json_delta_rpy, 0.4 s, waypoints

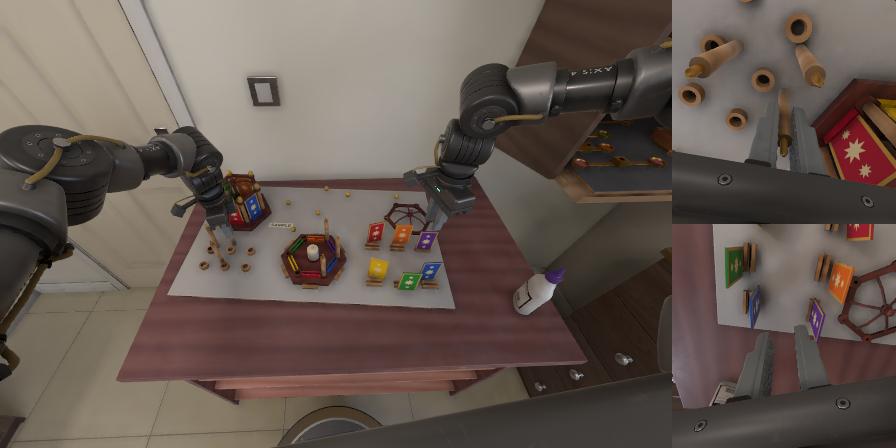R 501 -300 205, 0 0 -100, 99 16 0, 20. L 660 228 73, 0 0 -100, 98 19 0, 11. Base. Camera 128 -12 663, 65 -10 -75, -15 -99 0

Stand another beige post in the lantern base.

{"right": {"position": {"x": 0.0, "y": 0.1, "z": 0.0}}, "left": {"position": {"x": -5.8, "y": -7.8, "z": 45.5}, "grip": 0.00}}
